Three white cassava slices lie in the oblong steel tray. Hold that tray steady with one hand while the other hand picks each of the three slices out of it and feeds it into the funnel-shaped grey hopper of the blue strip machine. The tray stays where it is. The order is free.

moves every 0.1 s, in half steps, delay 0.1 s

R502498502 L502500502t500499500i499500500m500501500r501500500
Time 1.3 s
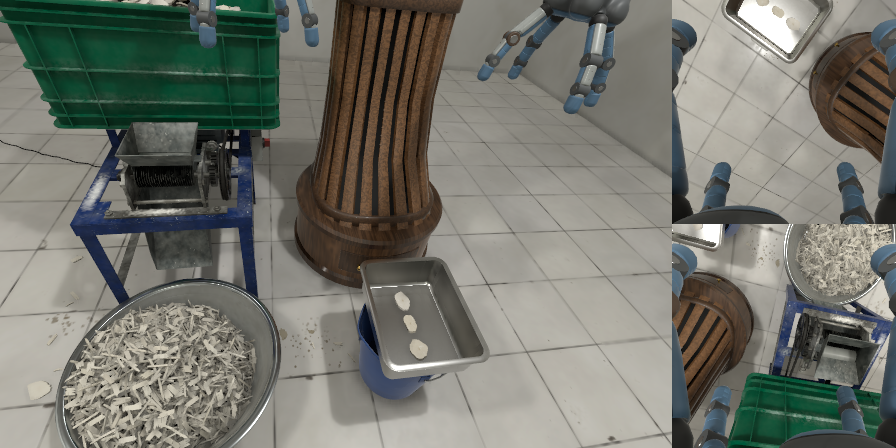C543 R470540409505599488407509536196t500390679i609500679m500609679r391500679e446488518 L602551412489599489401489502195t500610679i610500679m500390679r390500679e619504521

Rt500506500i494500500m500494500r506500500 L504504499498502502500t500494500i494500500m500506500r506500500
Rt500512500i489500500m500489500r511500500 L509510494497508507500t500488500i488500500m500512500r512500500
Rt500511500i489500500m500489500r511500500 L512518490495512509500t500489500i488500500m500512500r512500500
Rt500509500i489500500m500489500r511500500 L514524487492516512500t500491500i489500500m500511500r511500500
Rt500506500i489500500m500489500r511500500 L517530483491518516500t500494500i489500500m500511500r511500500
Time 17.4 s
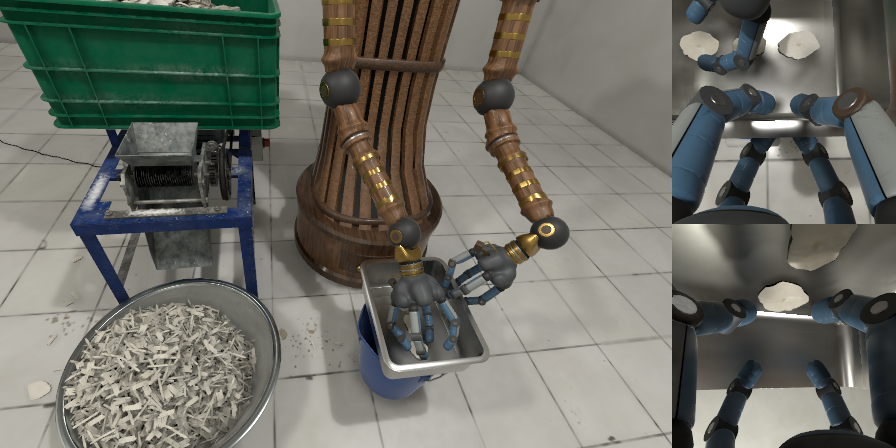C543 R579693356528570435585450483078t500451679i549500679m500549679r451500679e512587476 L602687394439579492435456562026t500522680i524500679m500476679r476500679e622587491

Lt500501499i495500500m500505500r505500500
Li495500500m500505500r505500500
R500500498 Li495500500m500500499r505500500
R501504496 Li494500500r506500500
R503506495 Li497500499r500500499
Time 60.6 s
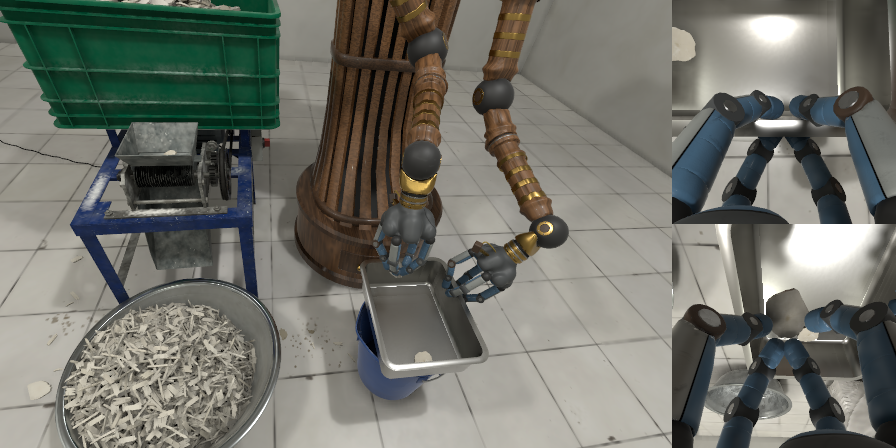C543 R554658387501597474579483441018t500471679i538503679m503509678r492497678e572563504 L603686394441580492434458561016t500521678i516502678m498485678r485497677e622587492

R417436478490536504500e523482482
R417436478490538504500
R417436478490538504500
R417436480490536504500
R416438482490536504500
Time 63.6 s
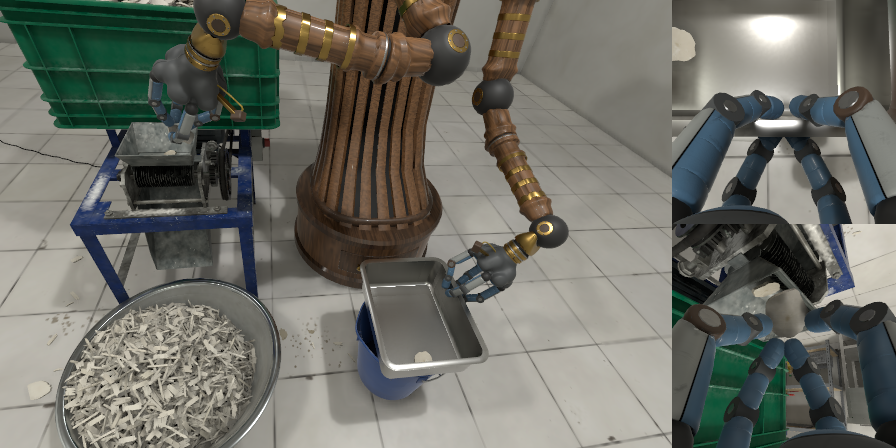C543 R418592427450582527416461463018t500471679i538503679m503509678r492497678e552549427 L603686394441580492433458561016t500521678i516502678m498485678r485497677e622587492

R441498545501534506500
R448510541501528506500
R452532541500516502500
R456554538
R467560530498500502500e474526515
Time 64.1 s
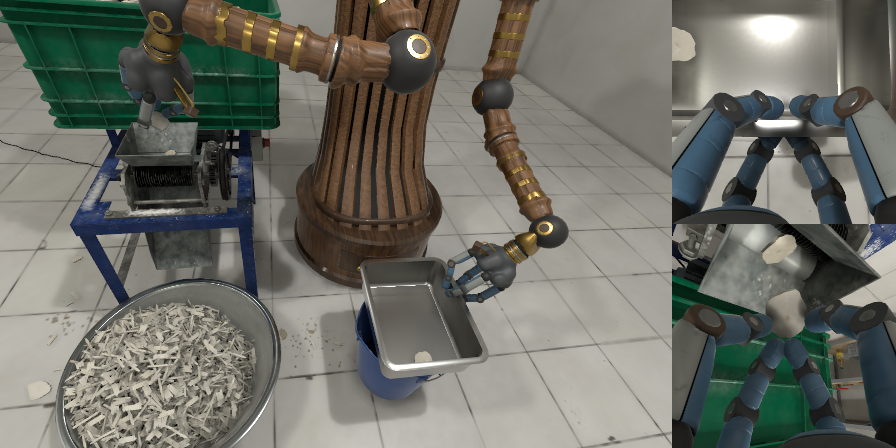C543 R403597439456581539410459484018t500471679i538503679m503509678r492497678e535552421 L603686394441580492433458561016t500521678i516502678m498485678r485497677e622587492

R479556520e489520516
R488546514
R493534509m497497499r502503499
R497518505t500500499i496497499m497505501r494503501
R498506502t500493500i500497499m497520502r479503502
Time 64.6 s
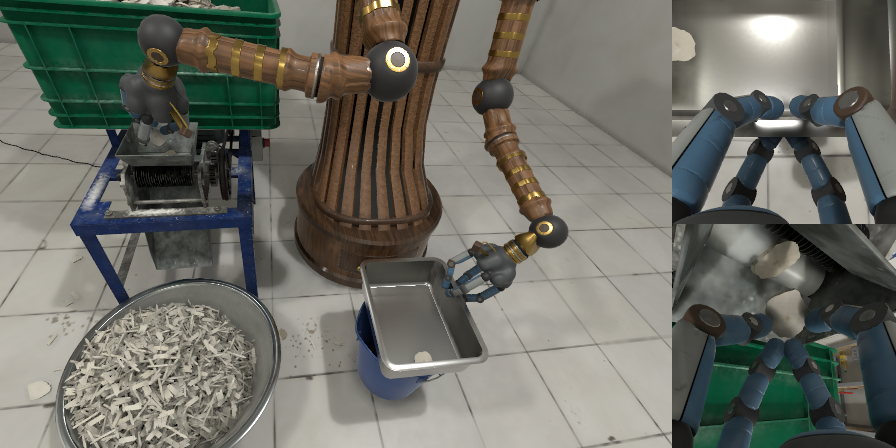C543 R398610444456581539410458484019t500471679i538503679m502509678r491498678e533556424 L602686394441580492433458561016t500521678i516502678m498485678r485497677e622587492

Rt500490501i502497500m498526502r474502502
Rt500490500i503498500m500526500r474500500
Rt500494500m500517500
Rt500498500
hold
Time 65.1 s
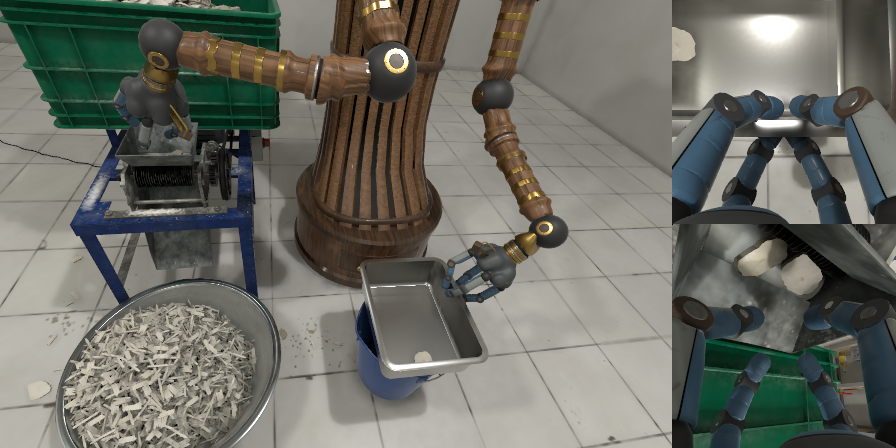C543 R398610444455581539411458484060t500459679i540500679m500538679r462500678e533557424 L602686394441580492433458561016t500521678i516502678m498485678r485497677e622587492

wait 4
R503498504
hold
hold
hold
R508476497
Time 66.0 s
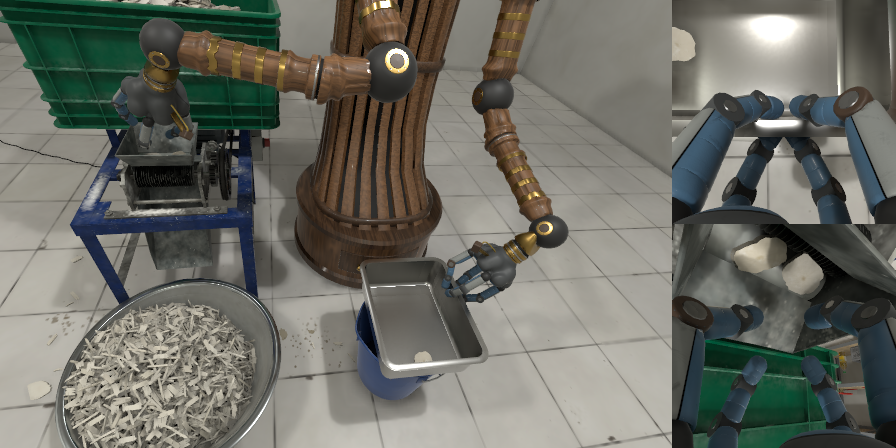C543 R398610444455581539411458484062t500459679i540500679m500540679r460500678e533557424 L602686394441580492433458561016t500521678i516502678m498485678r485497677e622587492

R514450489
R523434482
R530430475
R543442466500496500500
R554462458502488500500
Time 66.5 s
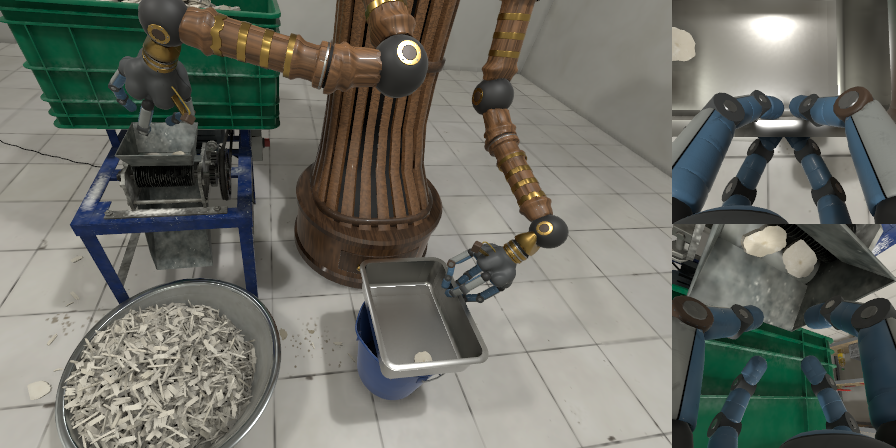C543 R404596439455581538411458484062t500459679i540500679m500541679r460500678e540550421 L602686394441580492433458561016t500521678i516502678m498485678r485497677e622587492

R554484458502478500500e566488527
R550500463500468498500
R560514457500464498500
R570524447500462500500t500503500i497500500m500497500r502500501
R577528442500462500500t500509500i491500500m500491500r507500501
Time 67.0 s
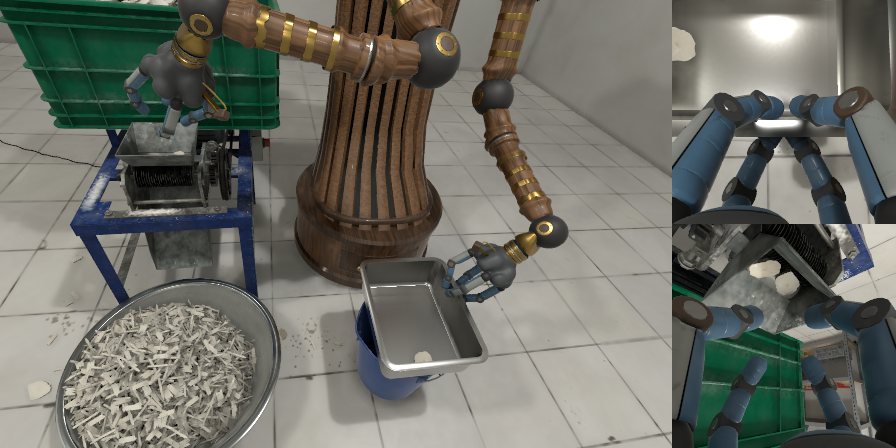C543 R420595426447581525418459460061t500460679i540500679m500540679r460500678e560550436 L602686394441580492433458561016t500521678i516502678m498485678r485497677e622587492

R577528440500464498500t500512500i488500500m500487500r511500500
R575528442500464498500t500513500i487500500m500487500r513500500
R575528442500464498500t500513500i487500500m500487500r513500500
R575526442500462498500t500513500i487500500m500486500r513500500
R575528442500462498500t500512499i487500499m500486499r514500499
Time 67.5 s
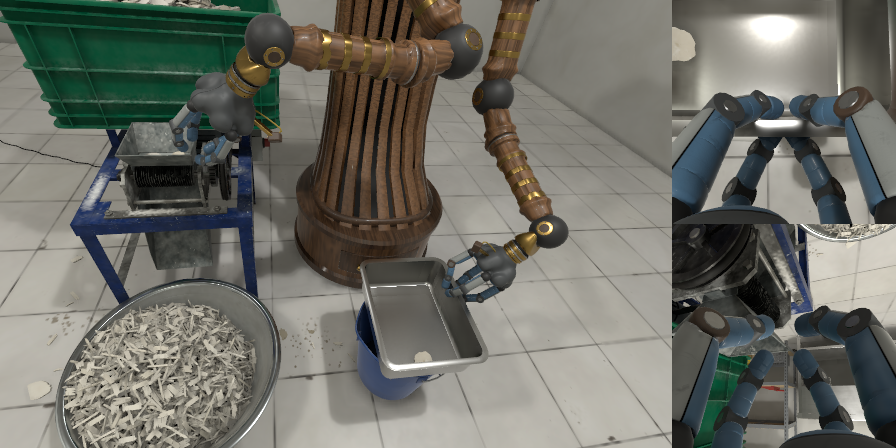C543 R441603408442581505438459433027t500477679i524500680m500524680r474500680e575551457 L603686394441580492433458561016t500521678i516502678m498485678r485497677e622587492

R575528440500464498500t500503499i495500498m500495498r505500498
R575528442500464498500t500506497i491500495m500491495r509500495
R573528443500462498500t500502500i496500500m500497500r504500500
R573526443500462498500t500502499i497500499m500497499r503500499
R572526445500462498500t500503498i495500497m500494497r505500497
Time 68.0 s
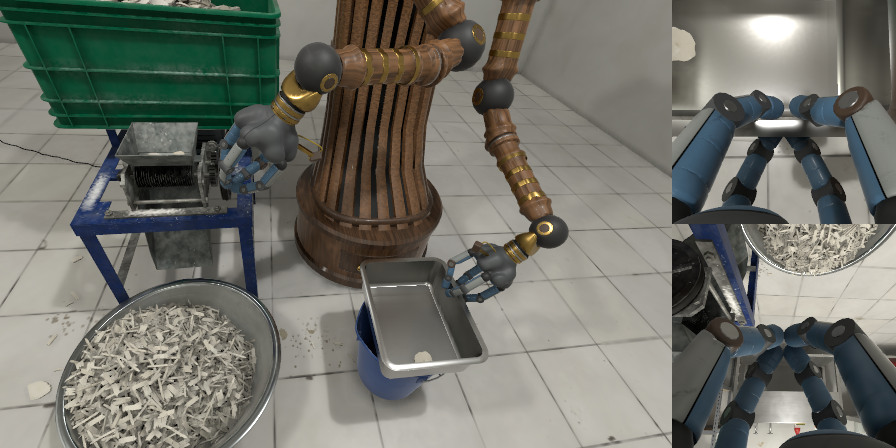C543 R463611391444581484465460415006t500487678i513500678m500513678r486500678e580552473 L603686394441580492433458561016t500521678i516502678m498485678r485497677e622587492

R572528449500462498500t500501501i499500501m500500501r501500501
R571528453498462498500t500500501i499500500m500499500r500500501
R571528455498462498500t500501499i498500499m500498499r502500499
R570528459500462498500t500501500i499500500m500499500r501500500
R568528462500462498500t500503499i497500499m500497499r503500499
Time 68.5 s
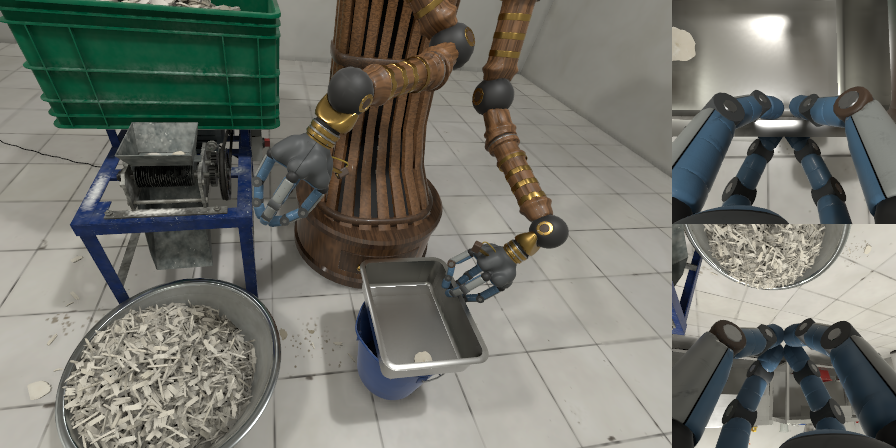C543 R484619376454582466497460408005t500487678i512500678m500512678r487500678e577558486 L603686394441580492433458561016t500521678i516502678m498485678r485497677e622587492

R571528465498462498500m500496498
R575530467498464498500t500504498i494500497m500494497r506500497
R582534468496466499500t500500501i500500501m500500501r500500501
R588538467494468499500m500501501
R590540470494468499500
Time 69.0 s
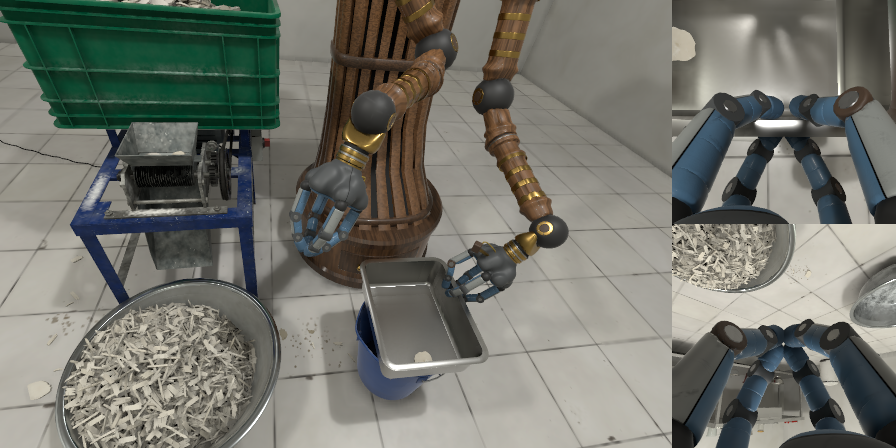C543 R506628366468581451528458414005t500487679i513500679m500512679r487500679e571564496 L603686394441580492434458561016t500521678i516502678m498485678r485497677e622587492

R593540474494466499500t500501499
R594542480494466499500
R595542484494468499500e474520523
R593544488494466499500e494506513
R594544490494466499500e494504511
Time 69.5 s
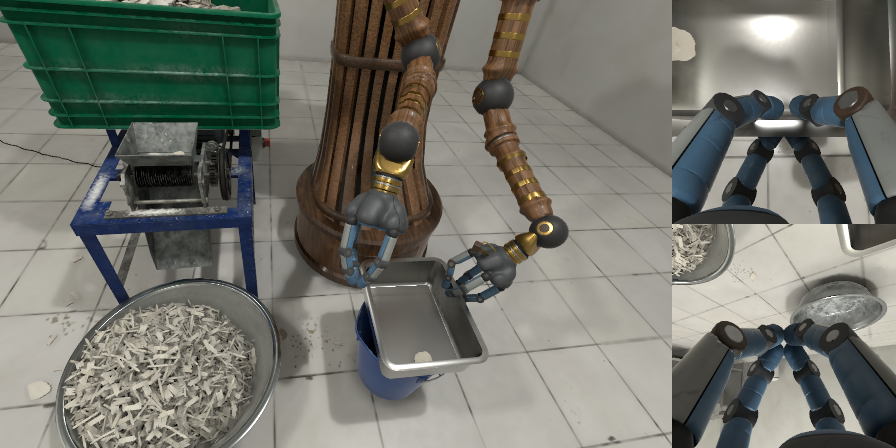C543 R533640359485578439553455429006t500487679i513500679m500513679r487500679e566568503 L603686394441580492433458561016t500521678i516502678m498485678r485497677e622587492

R594544492492466499500e491504508
R594544494492466499500e479514506
R594544494494466499500
R592544494494466501500
R588544493494464499500
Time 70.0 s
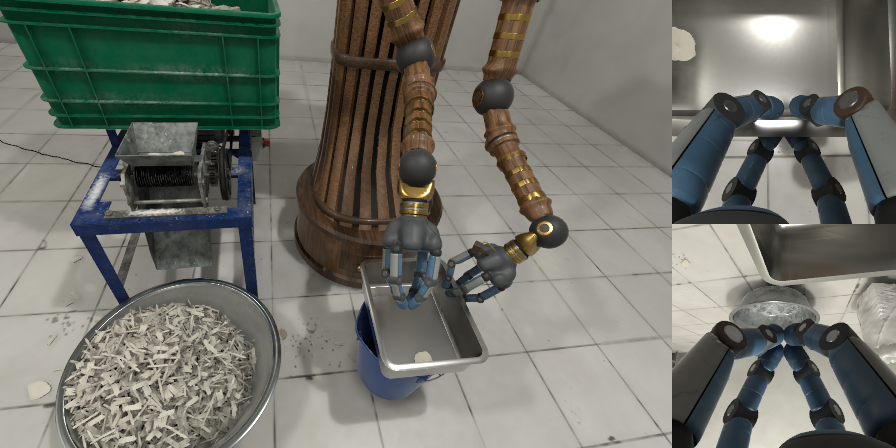C543 R561652357505574433573452452006t500487679i513500679m500513679r487500679e559572504 L603686394441580492433458561016t500521678i516502678m498485678r485497677e622587492

R582546494494464499500
R570552494492468499500
R560560494493472497500
R545568492495478495500
R535574492493484495500
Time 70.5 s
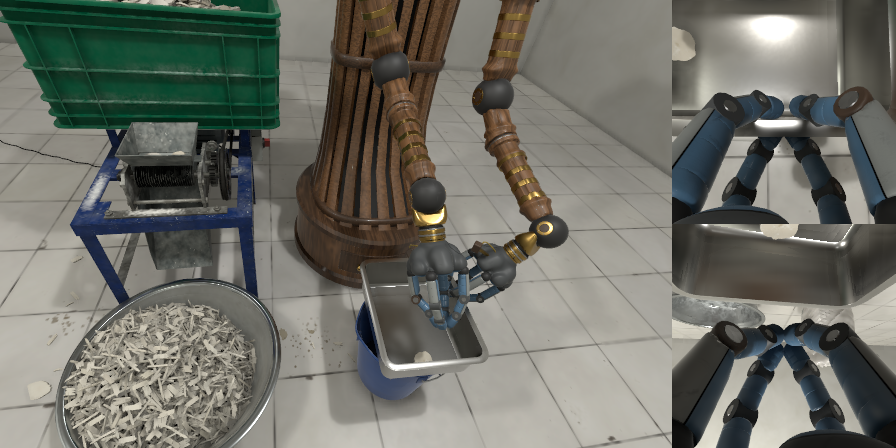C543 R581665355523571433583450476006t500487679i513500679m500513679r487500679e545580498 L603686394441580492433458561016t500521678i516502678m498485678r485497677e622587492

R527570493493488497500e472508446
R515562495495490497500e483502450
R511556496497490496500e485502450
R508550497497492496500e485500450
R505540495495494497500e484498452
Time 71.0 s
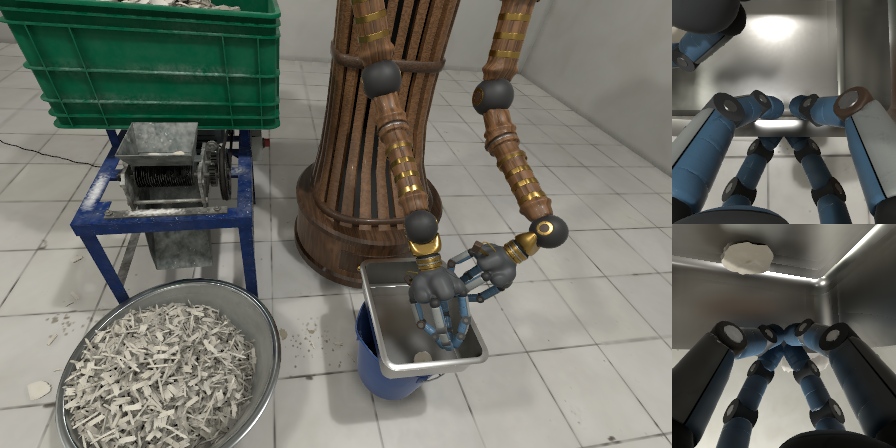C543 R590686353533567433584447489006t500487679i513500679m500513679r487500679e539581481 L603686394441580492433458561016t500521678i516502678m498485678r485497677e622587492

R505534495496494499500e480498453
R504530497498494498500e480498453
R504526497e478498455
R501522496500496498500e476498457
R496512499e485498472
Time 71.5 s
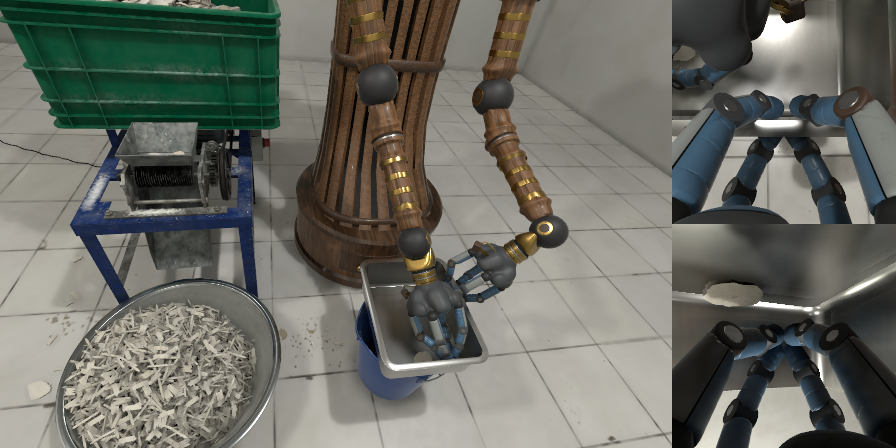C543 R592695352536565433584446494006t500487679i513500679m500513679r487500679e533581469 L603686394441580492433458561016t500521678i516502678m498485678r485497677e622587492

Re494498491
hold
R500496500
hold
R500498500
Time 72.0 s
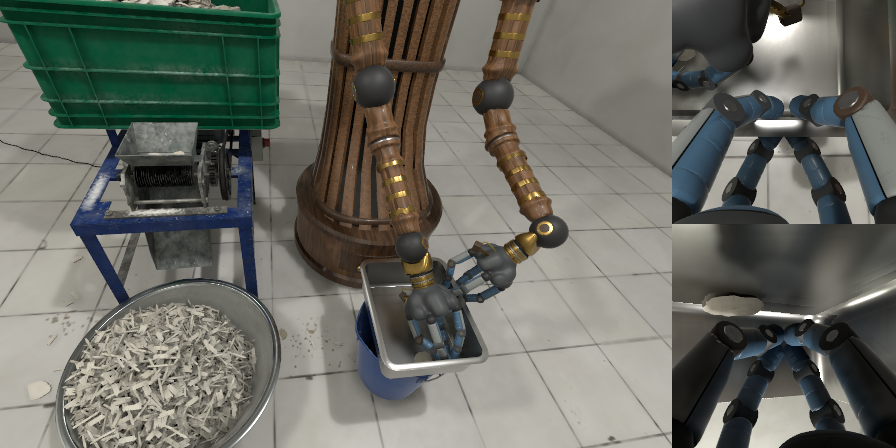C543 R592696351537564433584446495006t500487679i513500679m500513679r487500679e533581468 L603686394441580492434458561016t500521678i516502678m498485678r485497677e622587492

R504502497
R504508497
R505506495
R505502495
R500504498
